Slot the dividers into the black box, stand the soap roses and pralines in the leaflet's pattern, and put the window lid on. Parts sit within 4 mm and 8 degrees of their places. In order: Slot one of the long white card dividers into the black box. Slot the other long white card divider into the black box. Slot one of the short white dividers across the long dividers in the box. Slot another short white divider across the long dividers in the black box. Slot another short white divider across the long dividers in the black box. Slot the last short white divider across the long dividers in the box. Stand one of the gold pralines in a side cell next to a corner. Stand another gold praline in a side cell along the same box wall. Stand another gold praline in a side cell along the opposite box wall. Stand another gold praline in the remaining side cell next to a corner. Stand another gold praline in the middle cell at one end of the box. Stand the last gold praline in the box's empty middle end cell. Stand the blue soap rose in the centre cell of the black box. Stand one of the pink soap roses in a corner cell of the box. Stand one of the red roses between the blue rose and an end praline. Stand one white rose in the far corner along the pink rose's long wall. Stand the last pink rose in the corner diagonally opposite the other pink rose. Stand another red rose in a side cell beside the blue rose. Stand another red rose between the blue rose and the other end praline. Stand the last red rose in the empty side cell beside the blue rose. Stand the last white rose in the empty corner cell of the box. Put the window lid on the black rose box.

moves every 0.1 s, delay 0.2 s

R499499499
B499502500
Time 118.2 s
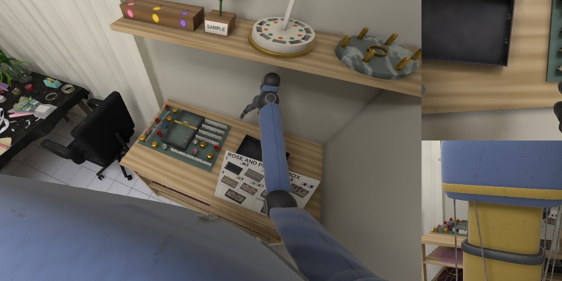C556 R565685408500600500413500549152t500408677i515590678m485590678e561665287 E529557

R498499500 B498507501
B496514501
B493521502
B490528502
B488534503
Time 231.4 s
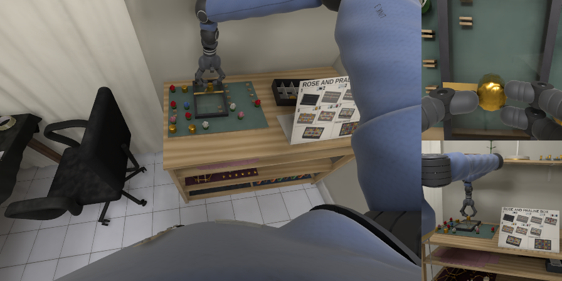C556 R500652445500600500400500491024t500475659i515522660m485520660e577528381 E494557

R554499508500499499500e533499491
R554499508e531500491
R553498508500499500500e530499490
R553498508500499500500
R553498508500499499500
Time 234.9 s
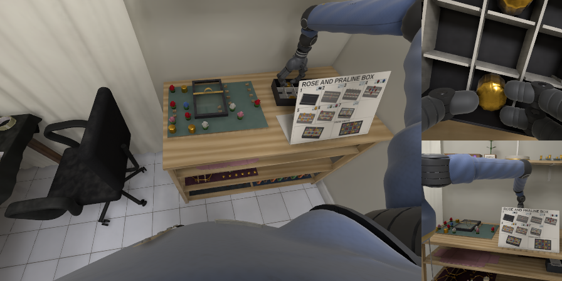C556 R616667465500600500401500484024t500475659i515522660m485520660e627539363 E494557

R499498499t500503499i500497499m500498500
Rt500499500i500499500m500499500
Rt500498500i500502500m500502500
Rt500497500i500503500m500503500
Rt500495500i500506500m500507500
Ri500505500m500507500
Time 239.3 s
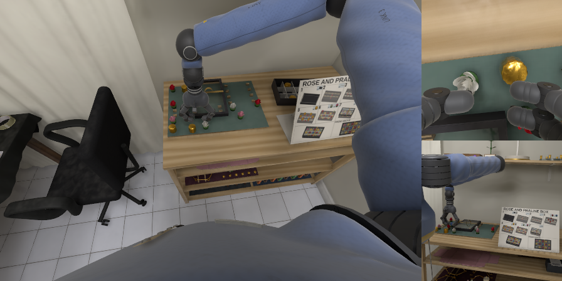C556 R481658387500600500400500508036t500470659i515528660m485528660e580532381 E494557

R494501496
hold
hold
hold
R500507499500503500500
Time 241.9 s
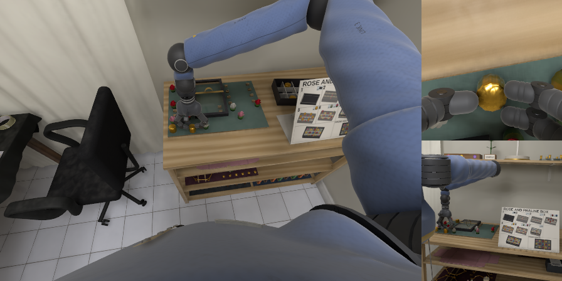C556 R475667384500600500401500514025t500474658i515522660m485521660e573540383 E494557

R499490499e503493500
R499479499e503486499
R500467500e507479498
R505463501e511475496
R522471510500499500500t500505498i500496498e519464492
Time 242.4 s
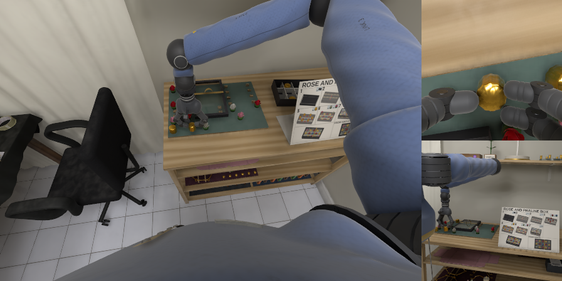C556 R475662384500600500401500514024t500474659i515522660m485521660e573537383 E494557

R539486518499498500500m500497499e532470489
R548493522499498500500i500495498m500496499e541487489
R549498522499498500500e543498489
R548500523500498500500e541499488
R548499523500498499500t500506497e540499487
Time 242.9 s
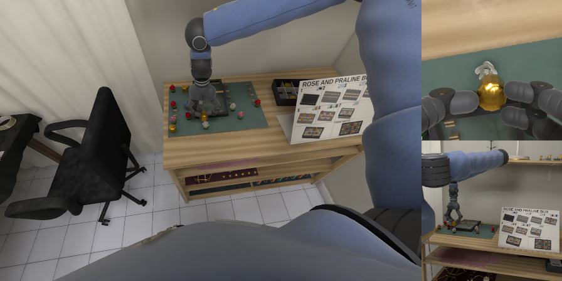C556 R492652392500600500401500512024t500475659i515522660m485521660e587523378 E494557

R547498521500498499500e536499487
R547498522501497499500e536500486
R548499522501497499500e533501486
R548499522500498499500e536507485
R548498523500498500500
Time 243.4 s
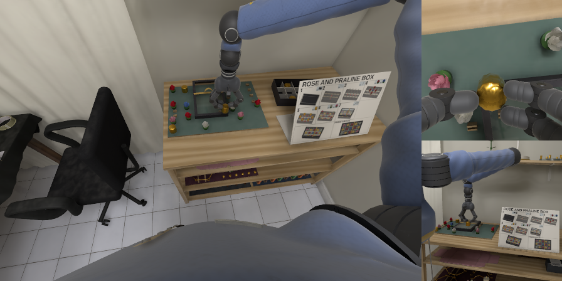C556 R519652405500600500400500507024t500475659i515522660m485521660e609521370 E494557

R549499523500497499500
R547498522501497499500
R546498521501497499500e524502486
R548498522500497500500e522500486
R548498523500497500500e518500488
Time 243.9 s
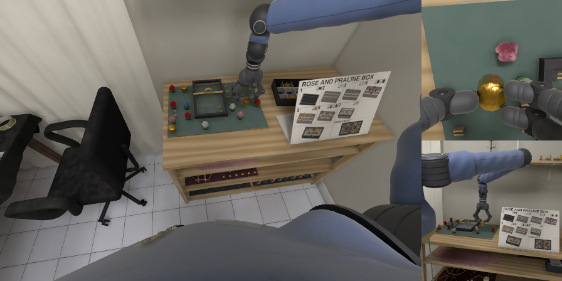C556 R546652418500600500400500501024t500475659i515522660m485521660e626524362 E494557

R547498522501498499500e516501489
R547498522501498499500e513502491
R548499522500497499500e512504492
R548498522500497499500e510503493
R548498522501497499500e508502494
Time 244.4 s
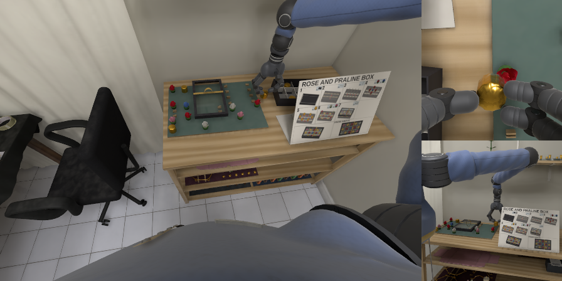C556 R573652431499600499400499496024t500475659i515522660m485521660e636523354 E494557

R548498523501497499500e506503496
R548498522e503505499
R547498522501498499500
R547498522501497499500
R547498522
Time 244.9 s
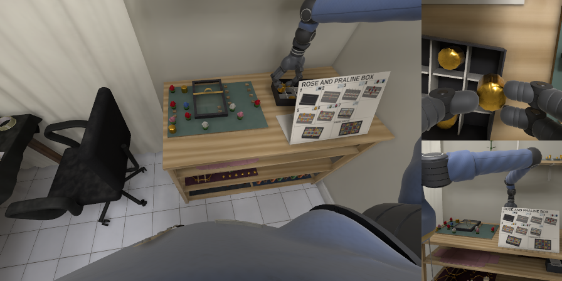C556 R600652443499600499400499491024t500475659i515522660m485521660e641524351 E494557

R548498522500498499500
R548498522501497499500
R546498522501498499500e491520510
R543498520501498499500e488523513
R538500517e484519515
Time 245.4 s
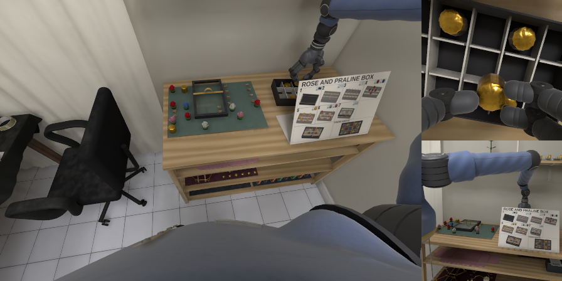C556 R627652456499600499401499486024t500475659i515522660m485521660e640527352 E494557

R529501514501499499500e482515515
R517503508e485513512
R508504504e487511510
R503502500
R500499499
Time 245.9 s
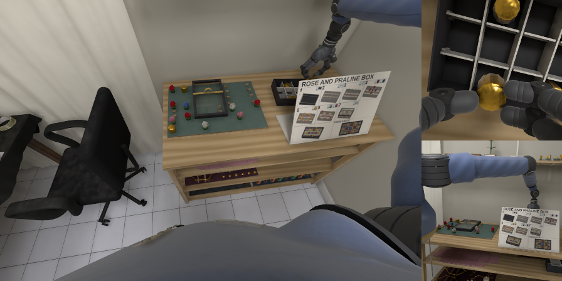C556 R644654464499600499401499484024t500475659i515522660m485521660e634534357 E494557

hold
hold
hold
hold
R498498498
hold
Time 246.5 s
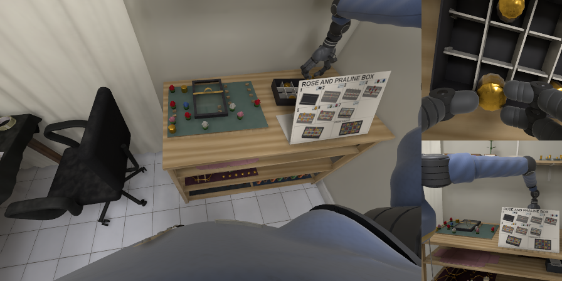C556 R645654464500600500401500484024t500475659i515522660m485521660e634535358 E494557

hold
hold
R498503498
R498510499
R499516499
R499518499
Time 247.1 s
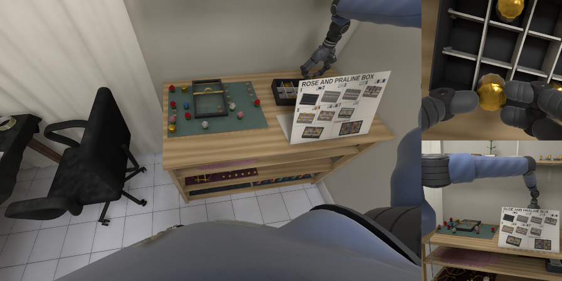C556 R644655464500600500401500484024t500475659i515522660m485521660e634535358 E494557

R499517499e493525507
R498514498e494524505
R499512497
R499507498
hold
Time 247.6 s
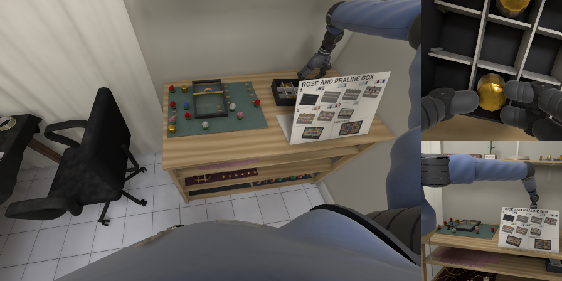C556 R644665464500600500401500484024t500475659i515522660m485521660e633543359 E494557

hold
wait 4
Rt500503499i500498499m500498499
Rt500500499i500499500m500499500
Rt500498500i500502500m500502500
Rt500497500i500503500m500503500
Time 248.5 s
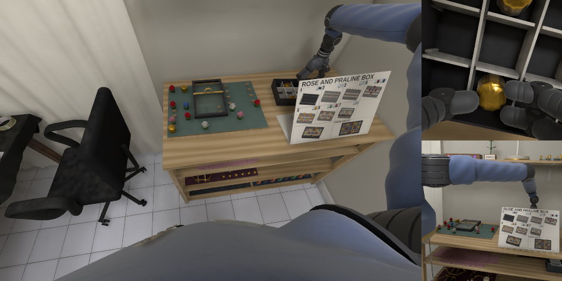C556 R644667464500600500401500484024t500475659i515522660m485521660e633545359 E494557

Rt500496500i500505500m500505500
Rt500496500i500506500m500507500
hold
Rt500499500
hold
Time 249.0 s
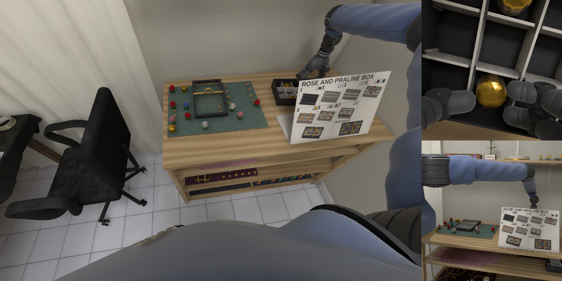C556 R644667464500600500401500484032t500471659i515526661m485525660e633545359 E494557

hold
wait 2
R499489498
R497479498
R485477498500499500500
R470482497500498500500
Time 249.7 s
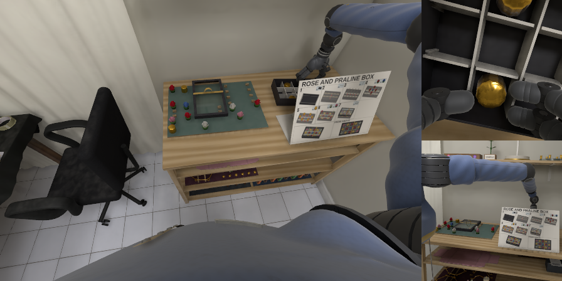C556 R644666464500600500401500484036t500470659i515529661m485529660e633544359 E494557

R456489497500497500500
R448495497499496500500
R445499497499496500500e482499512
R444499497500496500500e483498511
R445498497500496501500
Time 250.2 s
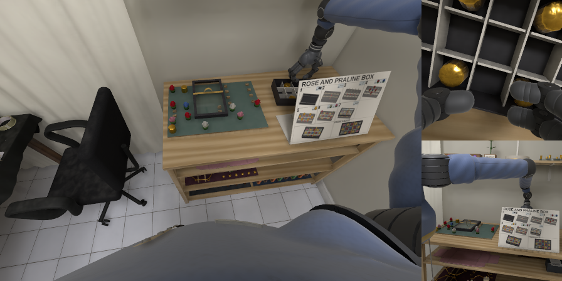C556 R626658464500600500402500479036t500470659i515529661m485529660e633538359 E494557

R445497497500496501500
R445498497500495501500
R443498497500495501500
R445498497500495500500e474501515
R445498497500495500500e473501515
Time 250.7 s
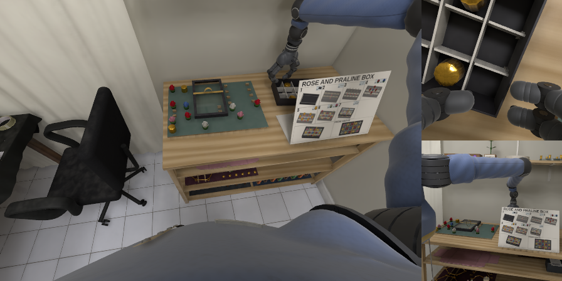C556 R596658463500600500404500471036t500470659i515529661m485529660e626536363 E494557

R444498497500495501500e471501515
R445499497500495501500
R445498497500495500500
R445498497500495500500
R445499497500495500500
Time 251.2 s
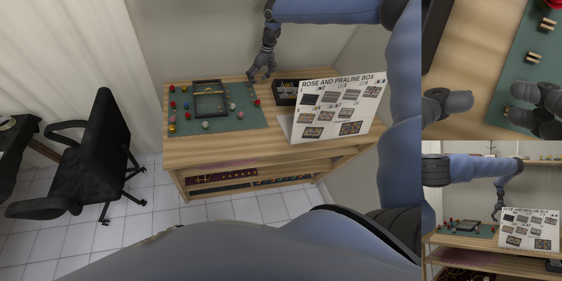C556 R566659462500600500407500462036t500470659i515529661m485529660e613536370 E494557

R445499497500495500500
R444498497500495500500e461503513
R446498497500495500500e460502512
R444498497500495501500e460505511
R444498497500495501500e458505510
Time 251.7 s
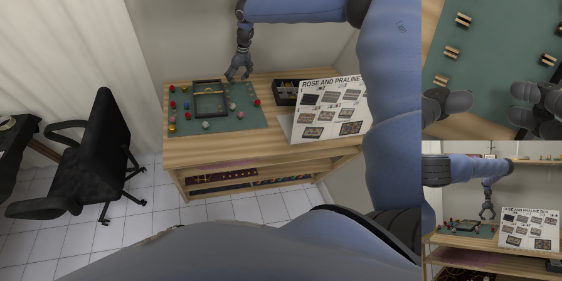C556 R536659461501600500411500454036t500470659i515529661m485529660e595536377 E494557

R445498497500495500500
R445498497501495500500
R444499496501496500500
R445498497500496500500
R444498497500496500500
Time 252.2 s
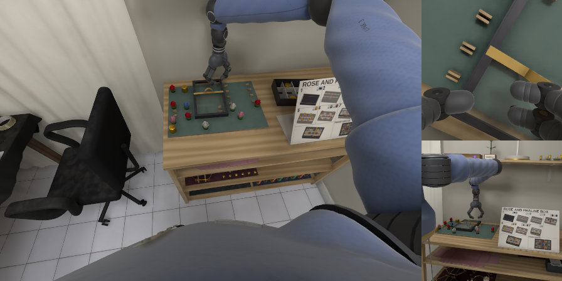C556 R506659461500600500416500445036t500470659i515529661m485529660e573537382 E494557

R444499497500496500500e447505501
R446499497501496500500
R448498497501496500500
R456499496500497500500
R464500497501498500500
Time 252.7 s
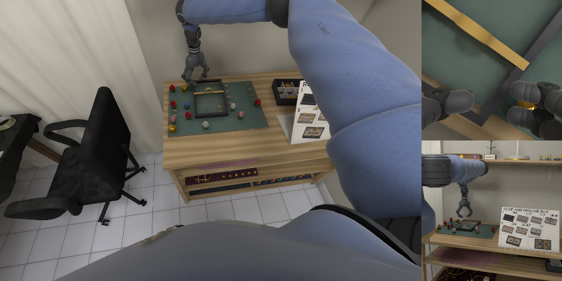C556 R476658460500600500421500439036t500470659i515529661m485529660e546539383 E494557

R476501499501499501500
R487502499
R494501498500499500500
hold
hold
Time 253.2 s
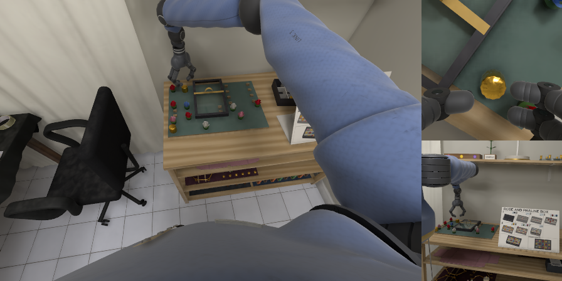C556 R459659460500600500423500436036t500470659i515529661m485529660e531542382 E494557

hold
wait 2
R500499499
R501500499
hold
hold
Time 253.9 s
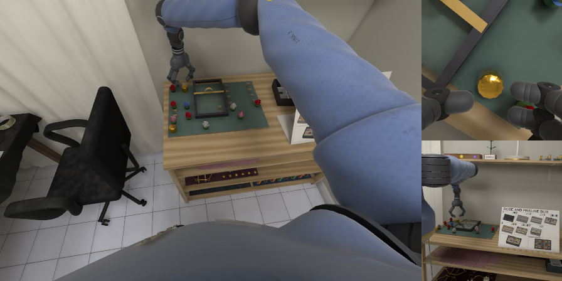C556 R459659460500600500423500436036t500470659i515529661m485529660e530543382 E494557

hold
R500506498
R500514498
R500517499
R500514499
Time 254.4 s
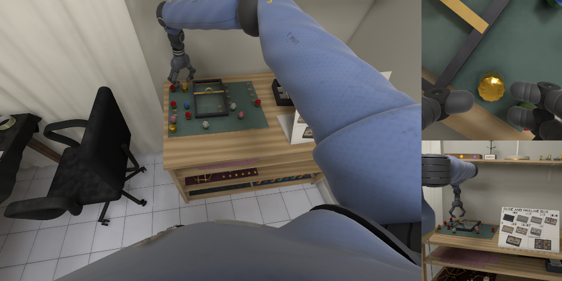C556 R459662460500600499423500436036t500470659i515529661m485529660e530544382 E494557

R500507498
hold
hold
hold
R499499499t500506500i500495500m500495500
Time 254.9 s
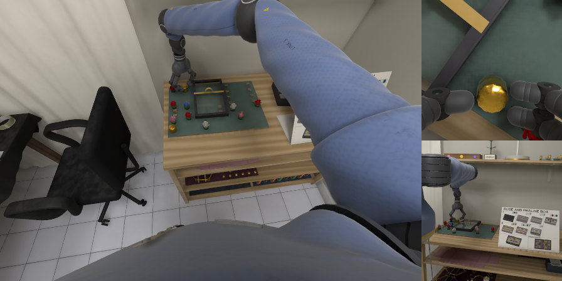C556 R460667460500600500423500436036t500470659i515529661m485529660e529548382 E494557

Rt500507500
Ri500494500m500495500
Ri500494500m500495500
Rt500498500i500498500m500495500
Ri500499499m500499499
Rt500500498i500498498m500499499
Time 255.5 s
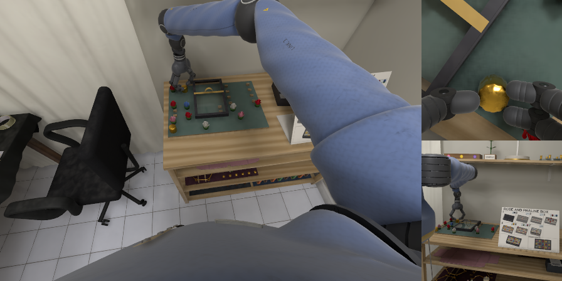C556 R459667460500600500423500436026t500476659i515524661m485523661e529548382 E494557

Rt500502498i500497498m500499498
Rt500503499i500497499m500498499
hold
hold
R500489498t500504499i500496499m500497500
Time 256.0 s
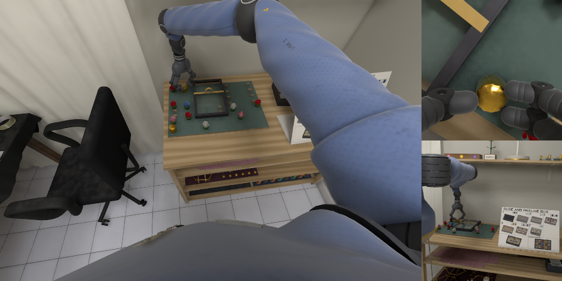C556 R459667460500600500423500436025t500474658i515522660m485521660e529548382 E494557

R500478498
R501467499t500504498m500497499
R506462499500499500500e505476500
R525472497500498500500e525480503
R544486496500497500500e543488504
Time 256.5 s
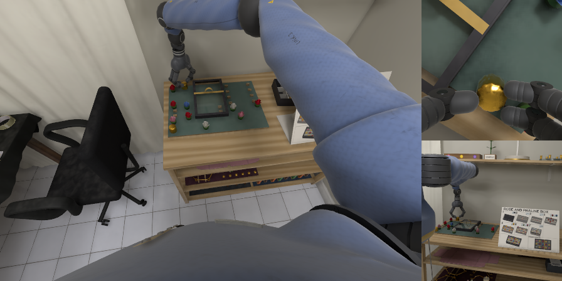C556 R460659460500600500423500436024t500474659i515522660m485521660e531542382 E494557

R554496497499496500500
R554499497499495500500
R554498497499495500500
R553499496499495500500
R554498496500495500500
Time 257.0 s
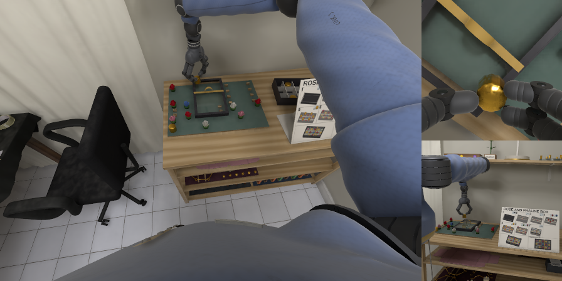C556 R482651459500600501428500431024t500475659i515522660m485521660e555532383 E494557

R553498496500495500500e541494495
R553498497499495499500
R552498497499495499500
R553500496500494500500
R554498497500494500500i500496498
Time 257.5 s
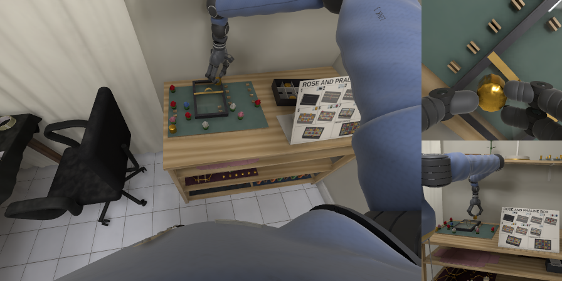C556 R512652457500600500435500424024t500475659i515522660m485521660e581529380 E494557

R553497497500494500500e532496490
R553498496500494499500t500505498e531496489
R553498496500494499500i500495498m500496498e531498488
R554498497499494500500e531499487
R553498497499494500500e529500487
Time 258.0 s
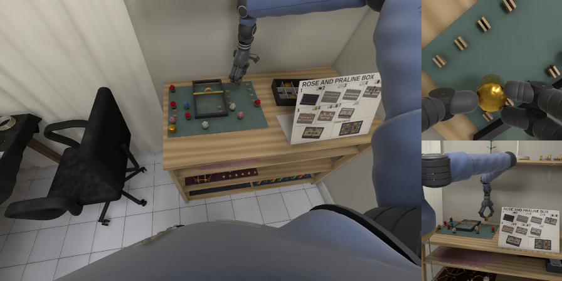C556 R541652455500600500444500417024t500475659i515522660m485521660e603526373 E494557

R553499496500495499500e527499487
R553499496500495499500e526498486
R553497497500494500500
R552498497500494500500
R553498496500494499500e527514486
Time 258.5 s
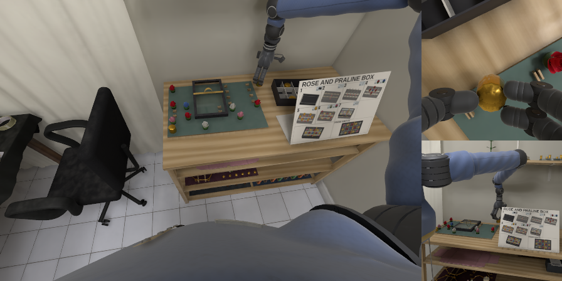C556 R572652454500600500454500411024t500474659i515521660m485521660e620524365 E494557

R553498496500494499500e526515486
R555499496500494499500e521508487
R553498497500495500500e517503488
R553497497500495500500e515502489
R552497497500495499500e514503489
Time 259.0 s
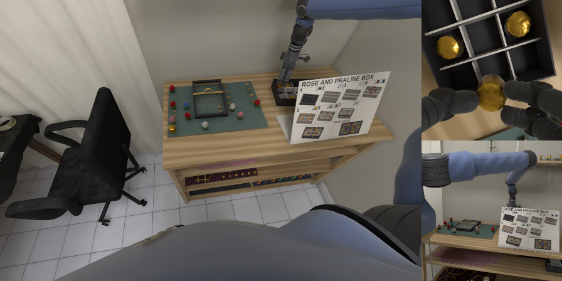C556 R601652452500600500465500406024t500474659i515521660m485521660e635527356 E494557

R552498497500495499500e515514490
R553498496500495499500
R553499496500495499500
R551498496500496499500
R548498497500496500500
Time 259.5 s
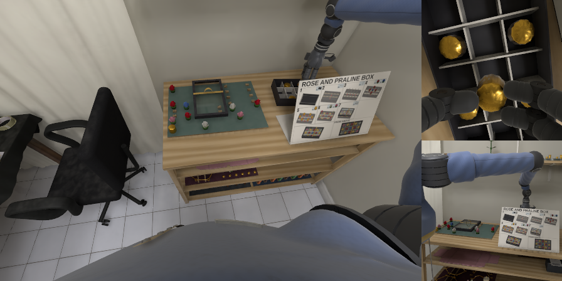C556 R631652451500600500474500403024t500474659i515521660m485521660e645529348 E494557

R542499497501497500500i500496498m500497499
R533501497501498499500
R520503498e498514504
R510504499500499499500t500504498i500497499m500498499e497516505
Re496510505
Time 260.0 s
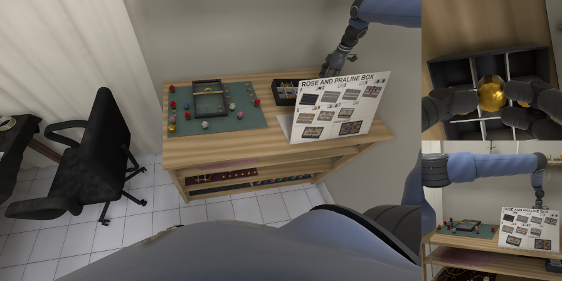C556 R656653450499600500481500402024t500475659i515521660m485521660e649532345 E494557

hold
hold
R499498498
hold
hold
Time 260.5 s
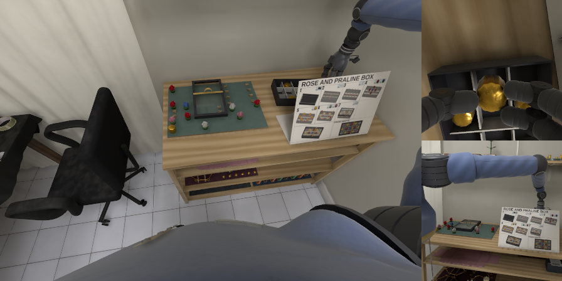C556 R659655450500600500482500402024t500475659i515521660m485521660e650534345 E494557

R498497499
hold
R498497499
hold
hold
